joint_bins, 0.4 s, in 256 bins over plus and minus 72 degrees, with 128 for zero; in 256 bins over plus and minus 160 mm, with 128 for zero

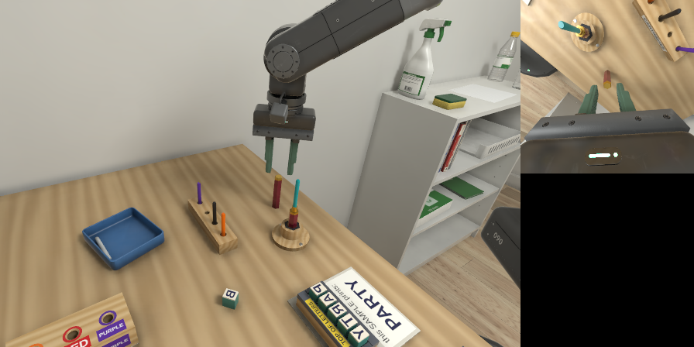R joints 6 48 76 0 57 85, 609 -123 101, -1 0 -100, 100 -2 -1, 32. Torso joints 442. Camera 615 427 414, 5 -85 -52, -99 -9 6

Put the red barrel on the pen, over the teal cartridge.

128 134 130 128 120 128 75 128
